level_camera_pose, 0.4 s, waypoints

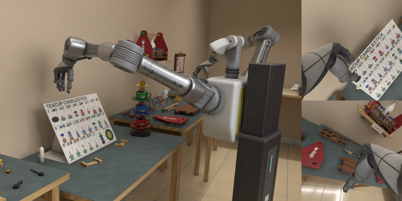R 364 238 2114, 0 100 0, -76 0 65, 104, tips 9 -10 133, 25 112 135, 7 113 135, -11 113 131. L -396 236 1440, 1 100 1, 72 0 -69, 45, tips 14 -20 134, 25 -82 135, 7 -81 135, -11 -44 71. Base. Camera 570, 1 19 98, 100 -5 0
R591560778500600500424500565104t500500500i500500500m500500500r500500500 L401559610501600501572500431045t500500500i500500500m500500500r500500500 B500500500

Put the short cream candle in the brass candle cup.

L380567585500600500575500434045i500501500r500500499
